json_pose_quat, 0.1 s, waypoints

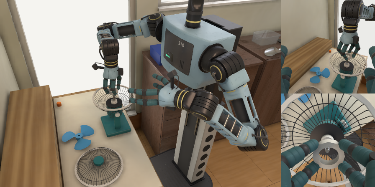R 373 -121 244, 0 -1 -100, -67 -74 1, 27, tips 19 -21 130, 19 23 131, -19 23 131, -19 -21 131. L 361 158 425, 39 -91 -15, -92 -39 -4, 112, tips 19 66 131, 19 -66 131, -19 -66 131, -19 66 131. Base. Camera 692 728 883, -39 -71 -59, -88 47 2
{"right": {"position": [0.373, -0.121, 0.244], "rotation": [0.004, 0.932, -0.361, 0.000], "gripper": 0.027, "thumb": [0.019, -0.021, 0.130], "index": [0.019, 0.023, 0.131], "middle": [-0.019, 0.023, 0.131], "ring": [-0.019, -0.021, 0.131]}, "left": {"position": [0.361, 0.158, 0.425], "rotation": [0.347, 0.624, -0.432, 0.551], "gripper": 0.112, "thumb": [0.019, 0.066, 0.131], "index": [0.019, -0.066, 0.131], "middle": [-0.019, -0.066, 0.131], "ring": [-0.019, 0.066, 0.131]}, "base": [0.000, 0.000, 0.000]}

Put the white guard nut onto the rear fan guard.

{"right": {"position": [0.370, -0.117, 0.241], "rotation": [0.001, 0.937, -0.350, -0.002], "gripper": 0.012, "thumb": [0.019, -0.006, 0.125], "index": [0.019, -0.002, 0.121], "middle": [-0.019, -0.001, 0.122], "ring": [-0.019, 0.001, 0.122]}, "left": {"position": [0.361, 0.157, 0.425], "rotation": [0.346, 0.623, -0.432, 0.552]}}
